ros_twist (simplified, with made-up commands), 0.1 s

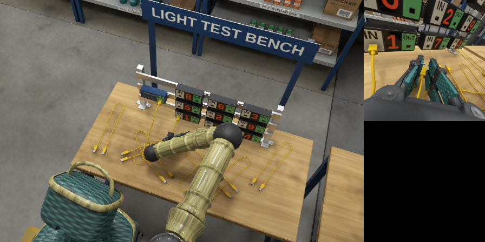R 780 -236 918, 66 -69 -31, -73 -69 -2, 15. Base. Camera -191 -265 2591, 54 4 -84, 11 -99 3

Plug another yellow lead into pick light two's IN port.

twist: {linear: {x: -0.005, y: -0.130, z: 0.208}, angular: {x: 0.06, y: 0.01, z: 0.95}}
gripper: {position: 0.000}
cmd_vel: {linear: {x: 0.000, y: 0.000}, angular: {z: 0.00}}
